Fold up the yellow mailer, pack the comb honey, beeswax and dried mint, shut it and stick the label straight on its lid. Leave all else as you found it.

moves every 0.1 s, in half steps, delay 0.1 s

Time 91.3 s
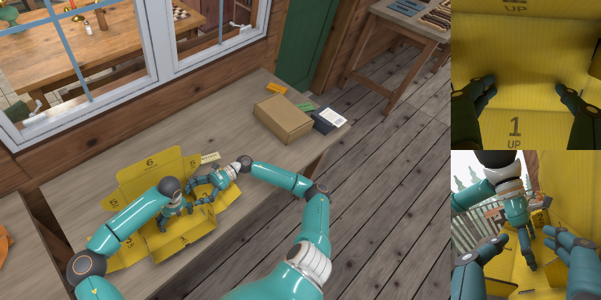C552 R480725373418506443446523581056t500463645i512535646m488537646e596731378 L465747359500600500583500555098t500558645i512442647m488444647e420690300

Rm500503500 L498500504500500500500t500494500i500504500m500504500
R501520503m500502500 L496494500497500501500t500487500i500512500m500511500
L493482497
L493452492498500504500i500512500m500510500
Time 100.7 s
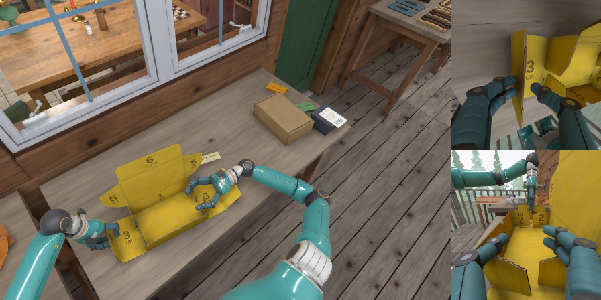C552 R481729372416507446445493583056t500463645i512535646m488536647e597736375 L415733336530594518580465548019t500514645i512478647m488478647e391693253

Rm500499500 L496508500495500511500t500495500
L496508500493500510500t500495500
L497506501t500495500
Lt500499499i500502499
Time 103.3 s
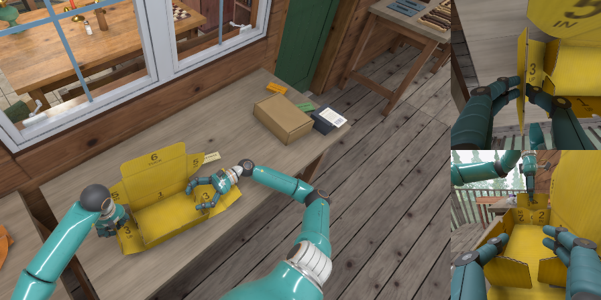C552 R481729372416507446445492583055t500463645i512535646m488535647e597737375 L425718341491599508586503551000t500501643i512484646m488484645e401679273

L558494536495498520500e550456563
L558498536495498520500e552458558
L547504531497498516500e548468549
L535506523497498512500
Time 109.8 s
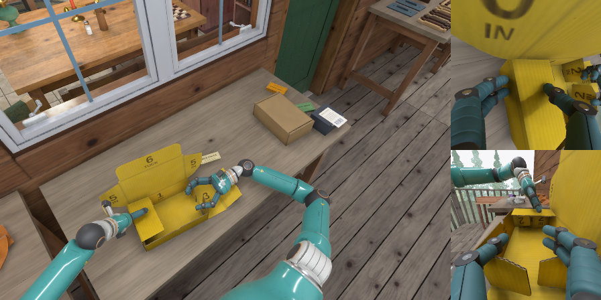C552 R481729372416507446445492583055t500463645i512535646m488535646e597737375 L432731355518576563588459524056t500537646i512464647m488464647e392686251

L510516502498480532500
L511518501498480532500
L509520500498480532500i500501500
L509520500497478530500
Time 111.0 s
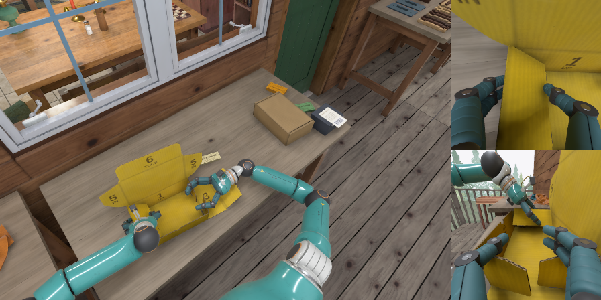C552 R481729372416507446445492583056t500463645i512535646m488536647e597737375 L435737355469574559587497549056t500537645i512463647m488464647e398685270

R501520498510500507500e496526489 L496506500499500506500t500477494i500518496m500518496
R499520497509498509500e493532486 L496506500498500508500t500473492i500522495m500521495
R499518497509498509500e493532486 L498504499500500509500t500482494m500518496
R500518500510500507500m500499499e497526488 L498504499500500509500t500484496i500521495m500521495
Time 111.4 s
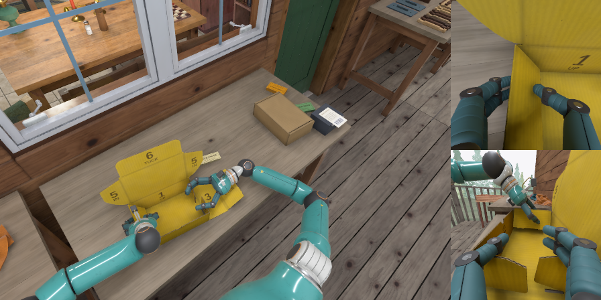C552 R480729372417507445445487582055t500463645i512535646m488536647e596739374 L434738354465572559587502549021t500516640i512477644m488477644e399685271

Re501520489 L498504499500500509500t500488497i500520495m500519495
L497504501500500509500t500487496m500518495
R500520500502500505500 L497504501499500506500t500485494i500519494m500517495
Rm500501500 L497504501499500506500t500484494
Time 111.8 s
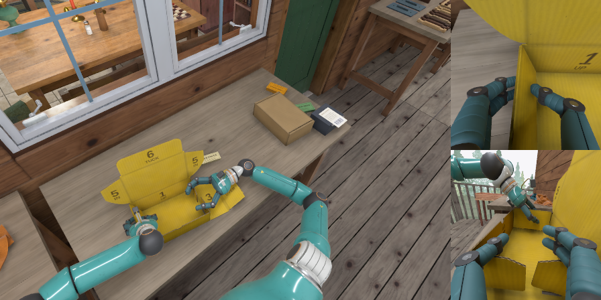C552 R481729372416508446445486582055t500463645i512535646m488535646e596740374 L432739354460570559587507550013t500514642i512483644m488484644e399685273

L498506499500500509500t500484494
L498506499500498509500t500484493i500516494m500514495
L497506501499498506500t500484493i500516494m500514496
L496506500500500504500t500484493i500516494
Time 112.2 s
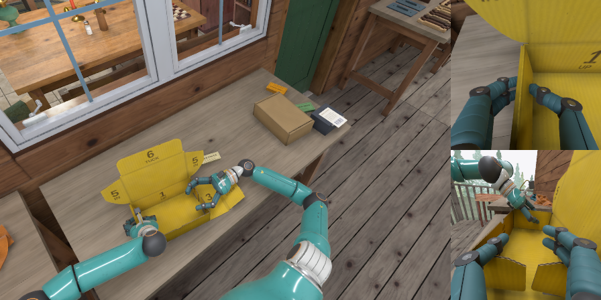C552 R481729372416507446445486583055t500463645i512535646m488535646e596740374 L432739353455568559585513550007t500512642i512486644m488488643e400685274

L496506498501500503500t500484493i500516494
L495506497504500497500t500484492m500512496e493500490
L495504497507500490500t500483492i500515495m500512496e490500480
L492502498509500485500
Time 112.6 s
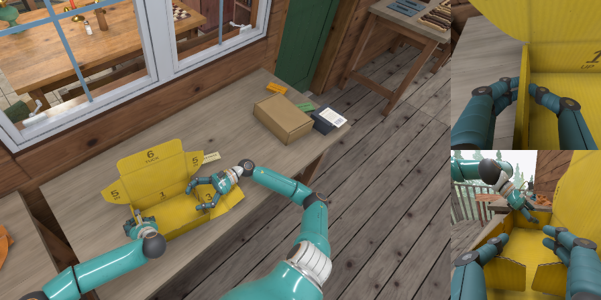C552 R481729372416507446445486583055t500463645i512535646m488535646e596740373 L431740353457567561586509550003t500511642i512489644m488491643e399685272

L492502498509500485500
L490502498509498485500t500481490
L488502497509498485500
L488502497509500485500
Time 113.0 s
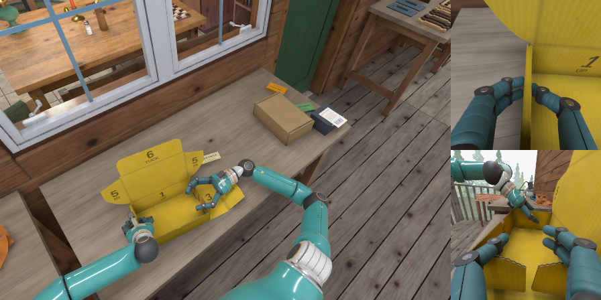C552 R481729372416507446445486583055t500463645i512535646m488535646e596740373 L431739352465567565586496551003t500512643i512492644m488491644e396687266

L489502499509500486500
L491500500505498489500
L493502501502498496500
L493502501498498504500t500479489i500510496m500512495
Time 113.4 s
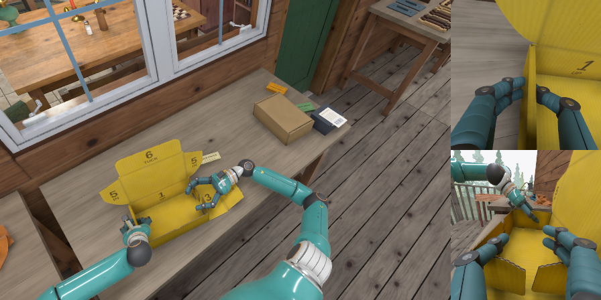C552 R481729372416507446445486583055t500463645i512535646m488535646e596740373 L430739352469567568586489550003t500512643i512492643m488491644e394688262

L495502502496498509500
L495504502492498512500
L496506503491500514500
hold
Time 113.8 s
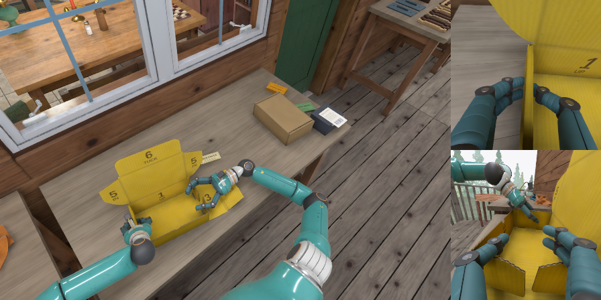C552 R481729372416507446445486583055t500463645i512535646m488535646e596740373 L430739352464567565586498550003t500511643i512491644m488491644e396687266

L495506502498498504500
hold
hold
R502506501t500506500i500494500m500494500e497516492
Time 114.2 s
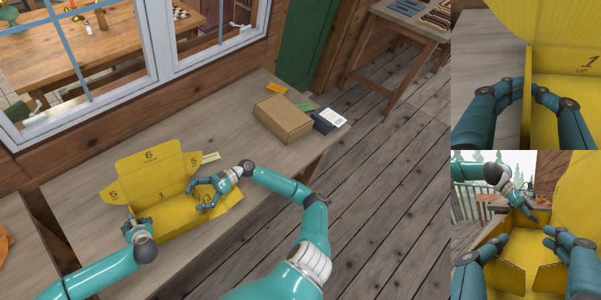C552 R481729372416507446445486583055t500464645i512535646m488535646e596740373 L430739352462566565586500551003t500511643i512491644m488491644e396687267

R505492504503500504500t500512500i500488500m500488500e495520491
R507474508499500502500t500512500e494516493
R513458510497504496500t500501500i500499500m500499500e498502499 L496504498498500499500
R519464511494510489500t500511497i500492498m500492498
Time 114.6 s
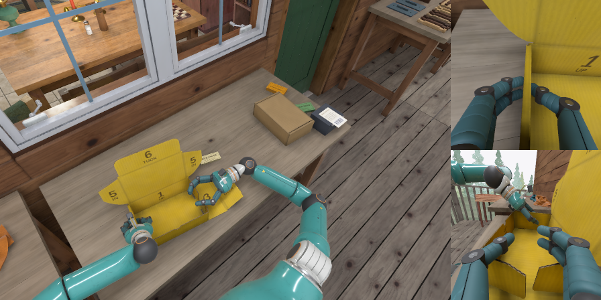C552 R483723373416508447446488583034t500474646i512525646m488526646e596742373 L430739352462566564586500551003t500511643i512491644m488491644e396687267

R524480514489516481500t500504500i500497500m500497500
R527492517487518476500
R527494517486518474500t500501500
R525496516486520474500t500512496i500491498m500491498
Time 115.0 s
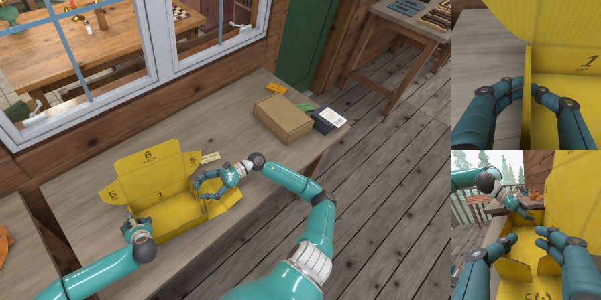C552 R488721377412518456456504590027t500478645i512522646m488523646e605731373 L429739352462567564586500551003t500511643i512491644m488491644e396687266

R526496515486520474500t500502500i500499500m500499500
R526496515486520474500t500507498i500494499m500494499
R525496516486520474500t500493502i500503501m500503501
R525496516486520474500
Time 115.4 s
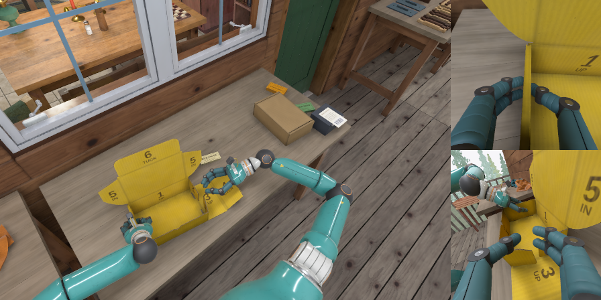C552 R494720380411532467473521594016t500484643i512518645m488518645e614717372 L430739352462567564586500551003t500511643i512491644m488491644e396687266

R525494516484520473500m500503501
R525494516486520474500t500497501 Lt500480489i500513494m500511496
R525496516486520474500
R525496516486520474500
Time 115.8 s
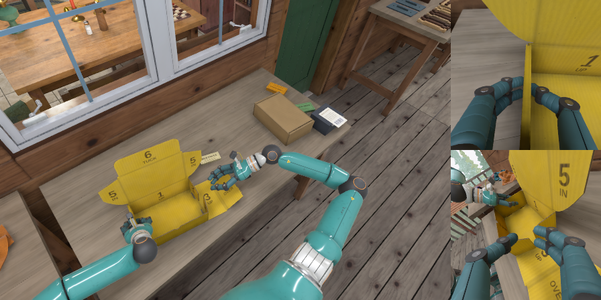C552 R500719384414546476493536593026t500478645i512521646m488521646e618701370 L430739352462567564586500551003t500511643i512491644m488490644e396687266

R524494516486520474500
R524494516486520474500
R525496516486520474500
R525500516486518474500
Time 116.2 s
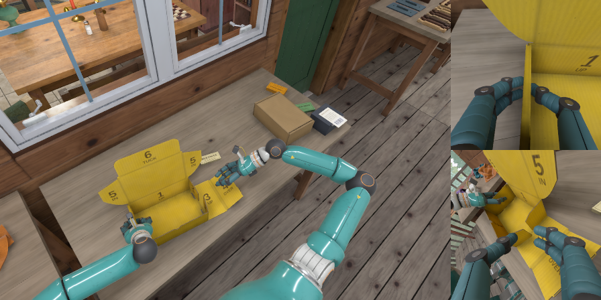C552 R505718387422560482514545588026t500478645i512521646m488521646e619692368 L430739352462567564586500551003t500511643i512491644m488490644e396687266

R524504516486518474500
R520510514486520474500
R518518513487520472500
R518522513487520472500
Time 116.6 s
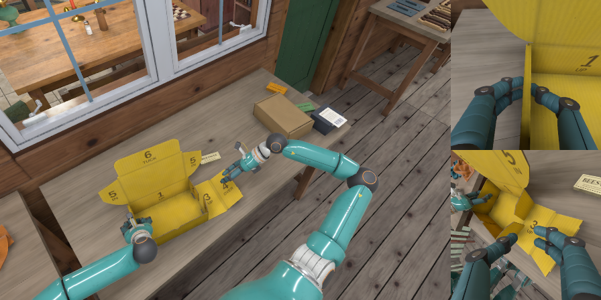C552 R510721390433572485536549579026t500478645i512521646m488521646e617686368 L430739352462567564586500551003t500511643i512491644m488490644e396687266

R518522513486520474500
R519522511486520474500
R518522513486520474500
R518524513486520474500
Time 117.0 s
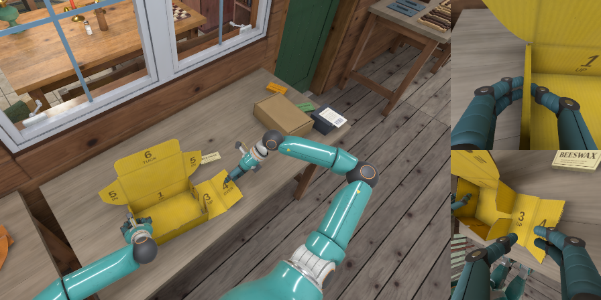C552 R515726393446583486557548567026t500478645i512521646m488521646e613678368 L430739352462567564586500551003t500511643i512491644m488490644e396687266

R518524513486520474500
R521522512487518472500
R519522511486518474500
R515532511486516482500
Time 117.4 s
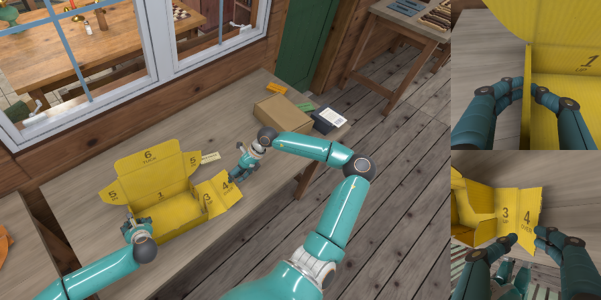C552 R519731395461591483574542552026t500478645i512521646m488521646e606669368 L430739352462567564586500551003t500511643i512491644m488490644e396687266

R509542509486512491500
R505544504489506499500
R502538501493502506500
R500522500497500507500
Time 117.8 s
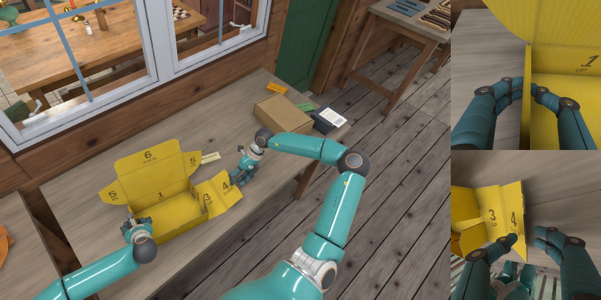C552 R520740396462590477578544544026t500478645i512521646m488521646e603669370 L429739352462567564586500551003t500511643i512491644m488490644e396687266

R500508500
hold
hold
R495508496497500505500 Lt500479488m500511496
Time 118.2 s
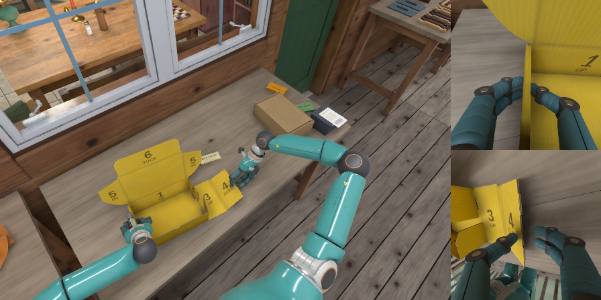C552 R520741396460589477577546544026t500478645i512521646m488521646e604670370 L429739352462567564586500551003t500511643i512491644m488490644e396687266

R490516493493500510500
R479510488491502514500
R470494484491502514500
R469476481494500513500
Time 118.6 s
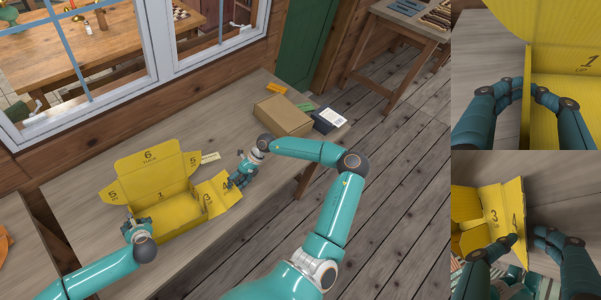C552 R516742394452584473573555541026t500478645i512521646m488521646e604671370 L430739352462567564586500551003t500511643i512490644m488490644e396687266

R471462482497500507500
R469458481500500500500
R463464480503500495500
R456472477508500488500
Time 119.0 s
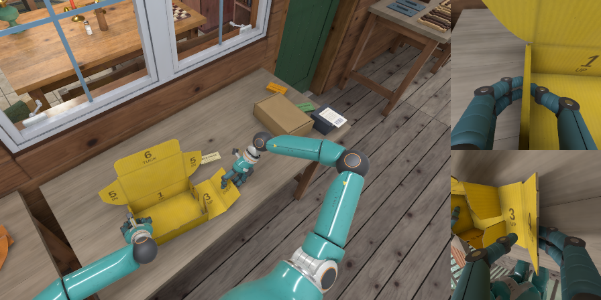C552 R509734389451583472572556541026t500478645i512521646m488521647e600667370 L429739352462567564586500551003t500510643i512490644m488490644e396687266

R455482474510500483500
R462490478509500485500
R470496484508500488500
R482498492503500493500
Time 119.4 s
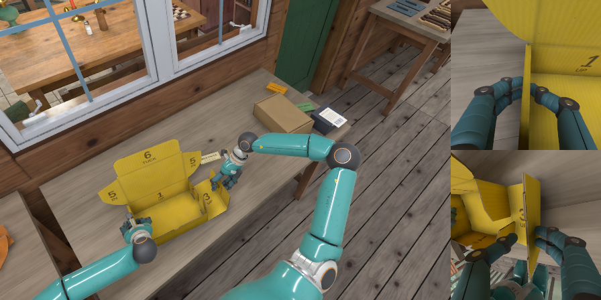C552 R501731385461590478578544544027t500478645i512522646m488522647e589657368 L429739352462567564586500551003t500510643i512490644m488490644e396687266

Ri500499501
Rm500498500
hold
R500502500t500504500i500499500m500499500
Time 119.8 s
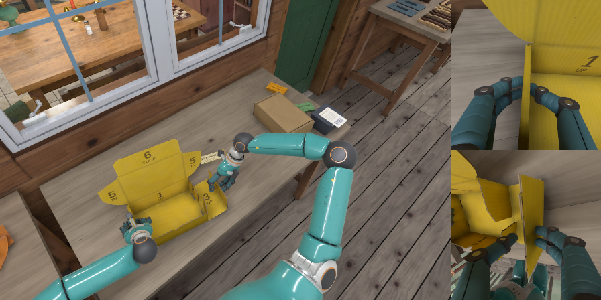C552 R501731385462590478578543544027t500478645i512522647m488522647e588656368 L429739352462567564586500551003t500510643i512490644m488490645e396687266

R502504501504500497500t500505500
R504506502506500492500
R503508504505500489500t500505500e488498501
R505508504505500489500t500505500e492502503
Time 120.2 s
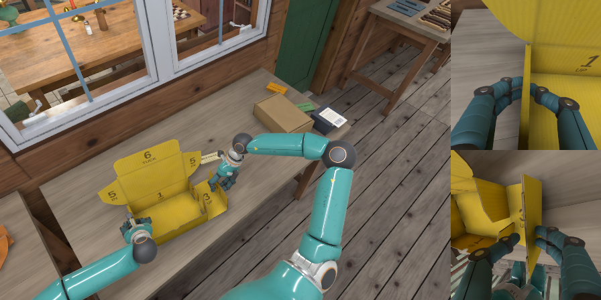C552 R501732385467593481580538546022t500483645i512522647m488522647e586655368 L429739352462567564586500551003t500510643i512490644m488490645e396687266

R505508504504500491500t500505500e493500501
R504506502506500492500t500505500e489496499
R504508502507500490500t500505500
R504508502505500489500t500505500e488498501
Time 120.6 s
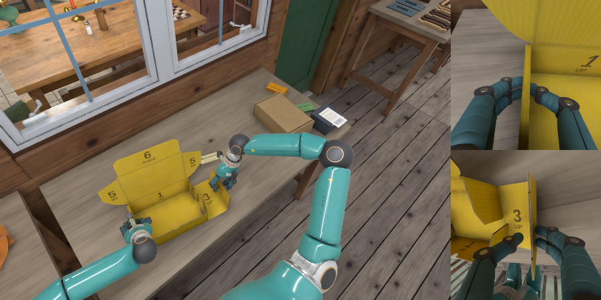C552 R503734386474595485583530547016t500489645i512522647m488522647e584655368 L429739352462567564586500551003t500510643i512490644m488490645e396687266

Rt500505500
R501502503501500498500t500501500i500498499
Rt500502499i500495499m500496499
Rt500506497i500492498m500492498
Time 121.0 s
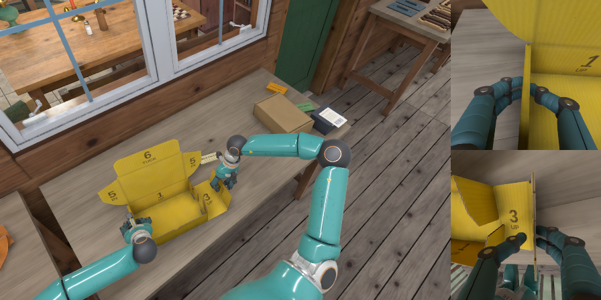C552 R503734386477596487584527547012t500493645i512522647m488522647e583655368 L429739352462567564586500551003t500510643i512490644m488490645e396687266

Rt500510494i500489496m500489496
Ri500490497m500491497
Rt500507497i500492498m500492498
Rt500505498m500494499
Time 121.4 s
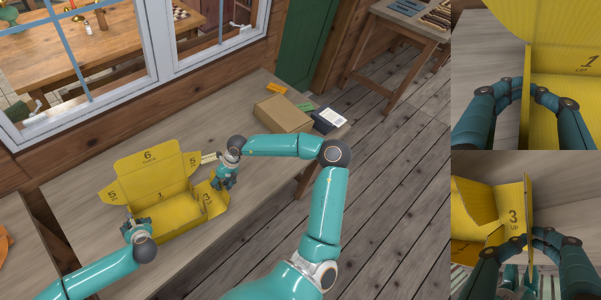C552 R503734386477596487584527547000t500499642i512515645m488516645e583655368 L429739352462567564586500551003t500510643i512490644m488490645e396687266

hold
Rt500506497i500493498m500493498
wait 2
R504490502504500497500i500492498
R505478503509500495500e508498497
R496462498514500489500e497494496
